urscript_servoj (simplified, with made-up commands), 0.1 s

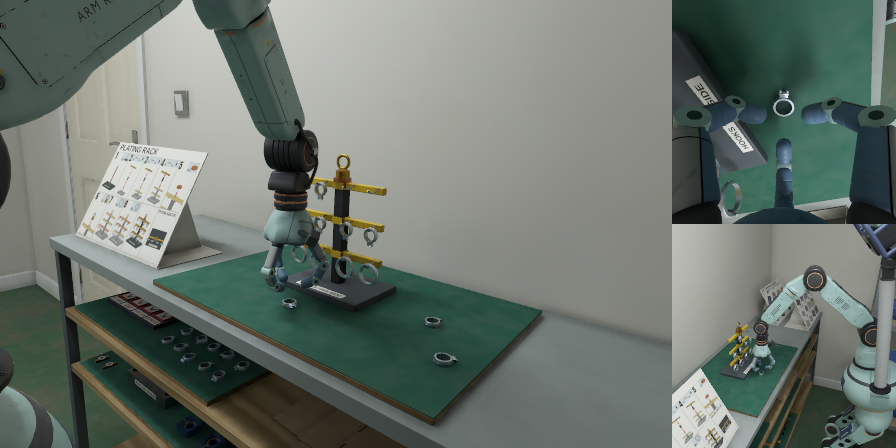R joints -13 37 98 -3 38 -114, 491 116 50, 0 -1 -100, -64 77 0, 40, tips 0 -28 132, 24 14 132, -24 14 132. Torso joints 271. Base. Camera -63 -444 356, 75 62 -23, 64 -77 4
servoj([-0.2242, 0.6495, 1.7035, -0.0592, 0.6550, -1.9980])
rq_move(183)
set_thumb([0.000, -0.028, 0.132])
set_index([0.024, 0.014, 0.132])
set_middle([-0.024, 0.014, 0.132])
set_torso([0.271])
set_base([0.000, 0.000, 0.0000])

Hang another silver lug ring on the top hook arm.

servoj([-0.2210, 0.6880, 1.6980, -0.0537, 0.6231, -1.9954])
set_index([0.024, 0.015, 0.132])
set_middle([-0.025, 0.014, 0.132])
